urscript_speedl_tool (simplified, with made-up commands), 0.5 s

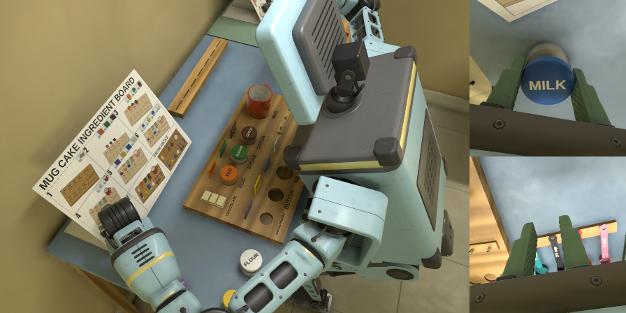R 167 797 1022, -1 100 1, 32 0 95, 26. L -252 905 338, 0 100 0, 85 0 53, 49. Base. Camera 941, -1 81 58, 100 1 0

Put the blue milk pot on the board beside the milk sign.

right: speedl(in_tool([0.000, 0.000, 0.000, 0.00, 0.00, 0.00]), a=5)
right: rq_move(196)
left: speedl(in_tool([0.031, 0.176, -0.075, -0.01, -0.01, -0.21]), a=5)
left: rq_move(165)
set_base([0.000, 0.000, 0.000])
